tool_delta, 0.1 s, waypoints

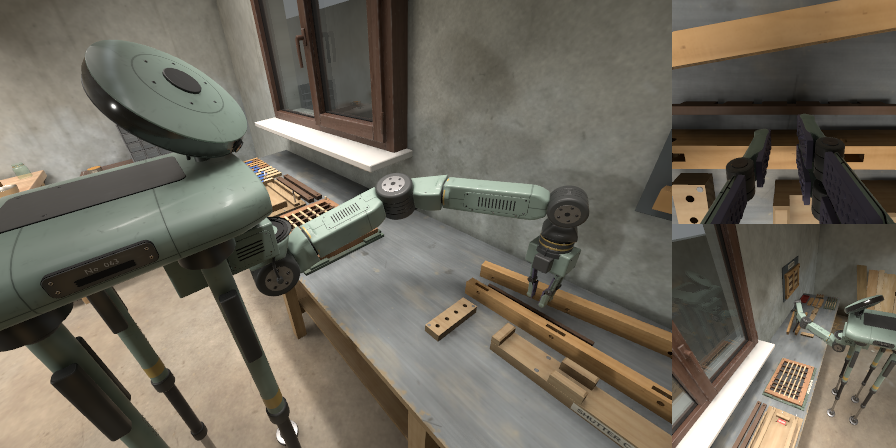R 435 593 547, 0 100 0, 55 0 -83, 21. Base. Camera 672, -6 52 85, 99 12 0

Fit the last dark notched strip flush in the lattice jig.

R501500501500500492500 B501500500
